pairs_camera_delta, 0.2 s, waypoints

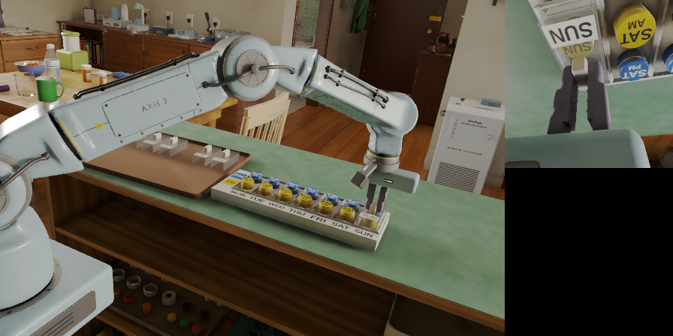R 256 77 897, -8 91 40, -88 -25 40, 11. Base. Camera 469, 8 -92 -39

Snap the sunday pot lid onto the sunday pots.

position x=+0 y=-2 z=-1 rotation rx=-0.4 ry=-0.2 rz=+0.3 grip=+15
